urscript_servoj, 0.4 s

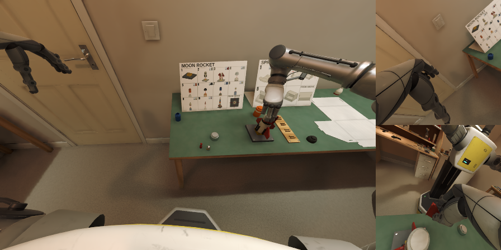R joints 79 60 -76 84 129 -111 -108, 565 -331 175, -14 -13 -98, -91 41 8, 0, tips 17 43 134, 26 60 135, 7 58 136, -11 46 61. L joints 8 85 31 128 87 -95 38, 470 481 383, 0 0 -100, -100 0 0, 104, tips 9 10 133, 25 -112 135, 7 -113 135, -11 -113 131. Torso joints 638. Base. Camera 132 7 593, 65 6 -76, 9 -100 0
servoj([1.3860, 1.0521, -1.3186, 1.4600, 2.2587, -1.9322, -1.8880]) # right
rq_move(255) # right
set_thumb([0.017, 0.043, 0.134]) # right
set_index([0.026, 0.060, 0.135]) # right
set_middle([0.007, 0.058, 0.136]) # right
set_ring([-0.011, 0.046, 0.061]) # right
servoj([0.1471, 1.4849, 0.5431, 2.2367, 1.5131, -1.6596, 0.6564]) # left
rq_move(0) # left
set_thumb([0.009, 0.010, 0.133]) # left
set_index([0.025, -0.112, 0.135]) # left
set_middle([0.007, -0.113, 0.135]) # left
set_ring([-0.011, -0.113, 0.131]) # left
set_torso([0.638])
set_base([0.000, 0.000, 0.0000])

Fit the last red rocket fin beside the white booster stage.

servoj([1.5792, 0.8608, -1.6294, 1.4245, 2.1848, -1.9184, -2.2879]) # right
set_thumb([0.019, 0.060, 0.128]) # right
set_index([0.024, 0.052, 0.132]) # right
set_middle([0.007, 0.050, 0.132]) # right
servoj([0.1476, 1.4847, 0.5445, 2.2369, 1.5149, -1.6602, 0.6571]) # left
set_base([0.000, 0.000, -0.0003])
